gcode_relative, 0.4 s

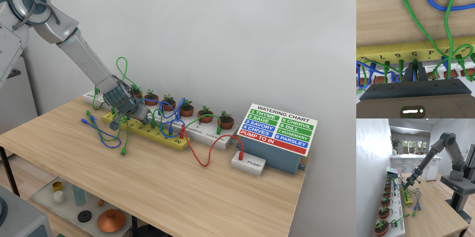R 690 -9 54, 65 2 -76, -2 100 2, 12. Base. Camera -76 -588 625, 75 42 -51, 51 -86 4

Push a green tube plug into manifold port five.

G91 G1 X-1.5 Y0.0 Z-7.6 A-0.3 B0.1 C0.0 S0.0
